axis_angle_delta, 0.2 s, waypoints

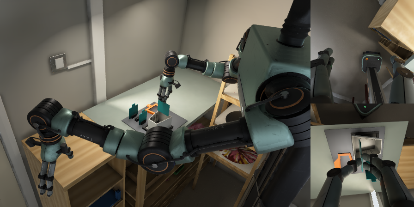R 410 -393 199, 3 6 -100, 49 87 7, 0, tips 0 -9 145, 12 7 147, -12 7 147. L 657 237 262, 0 0 -100, 0 -100 0, 126, tips 0 75 145, 12 -74 147, -12 -74 147. Base. Camera 301 674 904, 12 -81 -57, -98 -20 9

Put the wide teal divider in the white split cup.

right position: -0.1 0.1 -0.2; rotation: 0.97 -0.25 0.00 1.1; thumb: 0.0 0.9 -0.4; index: 0.0 -0.9 -0.4; middle: 0.0 -0.9 -0.4
left position: 0.0 0.0 0.0; rotation: -0.08 0.99 -0.07 0.1
base: 0.0 0.0 0.0
